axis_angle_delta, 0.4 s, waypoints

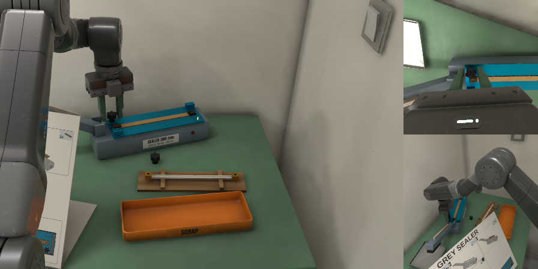R 706 216 85, 0 0 -100, 76 -64 0, 32. Base. Camera -238 -389 780, 78 29 -56, 38 -92 5

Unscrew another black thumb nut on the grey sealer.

position: 0.0 0.0 0.0; rotation: -0.11 0.15 0.98 0.5; gripper: 0.0
base: 0.0 0.0 0.0
